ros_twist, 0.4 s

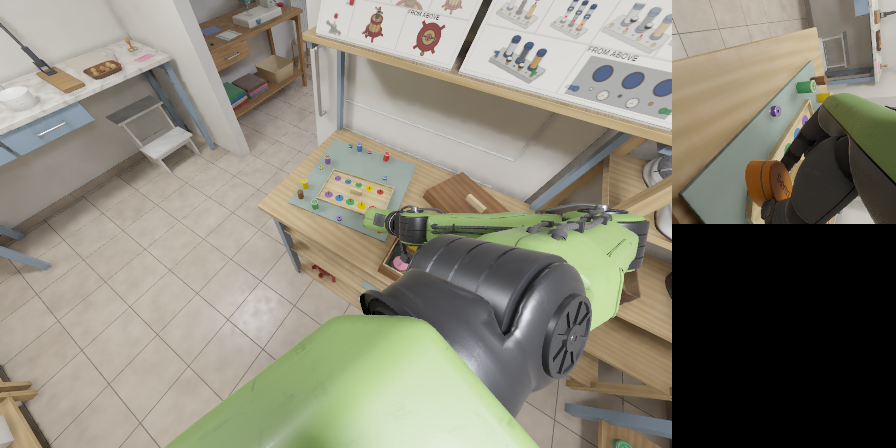R 336 -386 978, 23 -57 -79, 83 54 -15, 18, tips 15 22 124, 15 66 125, 7 45 63, -10 44 56. Base. Camera 106 -41 1599, 43 -31 -85, -59 -81 0

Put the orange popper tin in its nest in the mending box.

twist: {linear: {x: 0.000, y: -0.001, z: -0.001}, angular: {x: 0.00, y: -0.01, z: 0.00}}
gripper: {position: 0.002}
thumb: {thumb_x: 0.000, thumb_y: 0.000, thumb_z: 0.000}
index: {index_x: 0.000, index_y: 0.000, index_z: 0.000}
middle: {middle_x: 0.000, middle_y: 0.000, middle_z: 0.000}
ring: {ring_x: 0.000, ring_y: 0.000, ring_z: 0.000}
cmd_vel: {linear: {x: 0.000, y: 0.000}, angular: {z: -0.210}}
